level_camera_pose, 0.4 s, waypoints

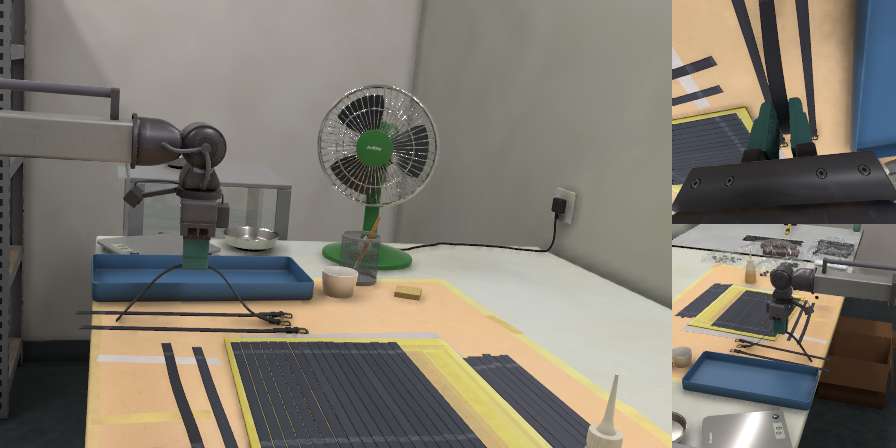R -193 316 1118, 0 100 0, -21 0 98, 14. Camera 1171, 2 21 98, 100 -10 0
R452579530500600500479500598014

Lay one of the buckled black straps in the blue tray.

R452564530500600500479500598012
